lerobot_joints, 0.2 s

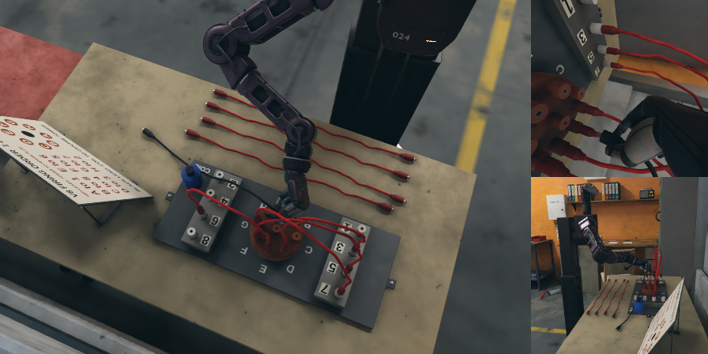R joints 32 56 -67 118 -13 -56 16, 498 -214 168, 62 -53 -58, 65 76 0, 4, tips 13 27 105, 13 50 106, 5 38 52, -9 36 47, -18 35 42. Torso joints 791. Base. Camera 854 -160 1178, -40 -10 -91, -22 98 -1
{"j1.pos": 31.5, "j2.pos": 56.4, "j3.pos": -66.7, "j4.pos": 118.4, "j5.pos": -12.9, "j6.pos": -55.9, "j7.pos": 15.8, "grip.pos": 5, "thumb_x.pos": 12.9, "thumb_y.pos": 27.3, "thumb_z.pos": 104.5, "index_x.pos": 13.0, "index_y.pos": 50.3, "index_z.pos": 105.6, "middle_x.pos": 5.2, "middle_y.pos": 37.7, "middle_z.pos": 52.4, "ring_x.pos": -8.6, "ring_y.pos": 35.7, "ring_z.pos": 46.6, "little_x.pos": -18.4, "little_y.pos": 35.4, "little_z.pos": 42.3, "t1.pos": 790.9, "forward.pos": 0.0, "left.pos": 0.0, "turn_left.pos": 0.0}

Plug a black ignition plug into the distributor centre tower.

{"j1.pos": 31.5, "j2.pos": 56.2, "j3.pos": -66.8, "j4.pos": 118.2, "j5.pos": -12.9, "j6.pos": -56.0, "j7.pos": 15.7, "grip.pos": 0, "thumb_x.pos": 14.9, "thumb_y.pos": 54.1, "thumb_z.pos": 92.6, "index_x.pos": 18.6, "index_y.pos": 24.2, "index_z.pos": 92.6, "middle_x.pos": 5.1, "middle_y.pos": 37.8, "middle_z.pos": 52.7, "ring_x.pos": -8.8, "ring_y.pos": 35.5, "ring_z.pos": 46.8, "little_x.pos": -17.9, "little_y.pos": 34.9, "little_z.pos": 42.7, "t1.pos": 790.9, "forward.pos": 0.0, "left.pos": 0.0, "turn_left.pos": 0.0}
